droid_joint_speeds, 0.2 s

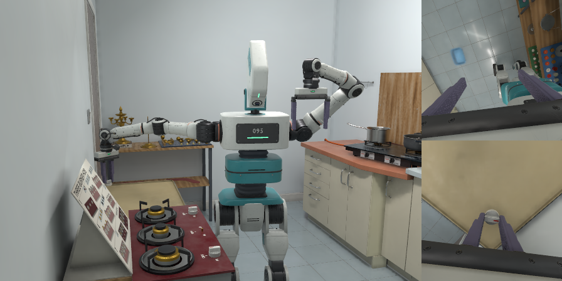R joints 89 135 -100 48 -82 83 -133, -164 -772 67, 0 0 -100, 71 -71 0, 35. L joints 159 44 -110 108 -36 106 -118, 287 200 416, 0 1 -100, 0 -100 -1, 128. Torso joints 388. Base. Camera 1840 -333 638, -98 6 -18, 7 100 -1

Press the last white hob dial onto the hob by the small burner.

[-0.02, 0.01, 0.01, 0.03, 0.00, 0.01, 0.01, 0.81, 0.00, 0.01, 0.00, 0.00, 0.00, 0.00, 0.00, 0.00, 0.000, 0.000, 0.000, 0.00]
